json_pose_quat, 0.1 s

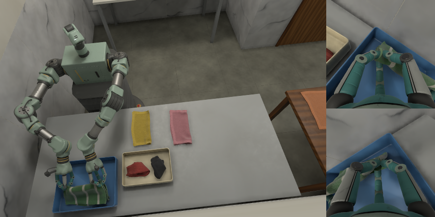R 778 -135 910, 82 -11 -56, -53 -51 -67, 6, tips 0 -9 145, 4 6 147, -17 1 143. L 777 73 911, 80 21 -56, 58 -48 66, 4, tips 0 12 145, 4 -1 145, -10 -9 144. Base. Camera 948 470 2029, -48 -1 -88, 9 99 -5
{"right": {"position": [0.778, -0.135, 0.910], "rotation": [0.188, -0.758, 0.456, -0.427], "gripper": 0.006, "thumb": [0.000, -0.009, 0.145], "index": [0.004, 0.006, 0.147], "middle": [-0.017, 0.001, 0.143]}, "left": {"position": [0.777, 0.073, 0.911], "rotation": [0.151, 0.735, 0.488, 0.447], "gripper": 0.004, "thumb": [0.000, 0.012, 0.145], "index": [0.004, -0.001, 0.145], "middle": [-0.010, -0.009, 0.144]}, "base": [0.000, 0.000, 0.000]}

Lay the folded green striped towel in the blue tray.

{"right": {"position": [0.769, -0.134, 0.907], "rotation": [0.184, -0.763, 0.459, -0.417], "gripper": 0.012, "thumb": [0.000, 0.009, 0.134], "index": [-0.021, -0.012, 0.124], "middle": [0.008, -0.004, 0.129]}, "left": {"position": [0.769, 0.072, 0.908], "rotation": [0.147, 0.739, 0.491, 0.437], "gripper": 0.011, "thumb": [0.000, -0.006, 0.134], "index": [-0.020, 0.011, 0.125], "middle": [0.010, 0.006, 0.129]}}
